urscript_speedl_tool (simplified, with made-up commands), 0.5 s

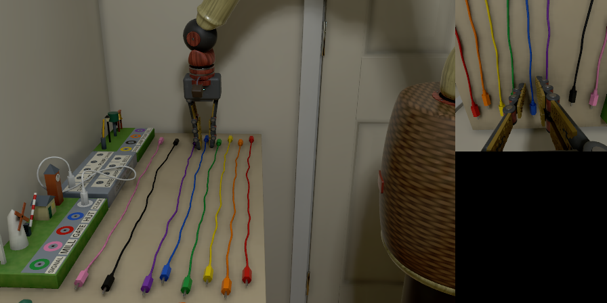R -64 411 1139, 1 100 9, -100 0 6, 21. Base. Camera 433, 0 36 93, 100 1 0

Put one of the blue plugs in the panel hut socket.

speedl(in_tool([-0.060, 0.002, 0.005, 0.00, 0.00, 0.00]), a=5)
rq_move(214)
set_base([0.000, 0.000, 0.000])
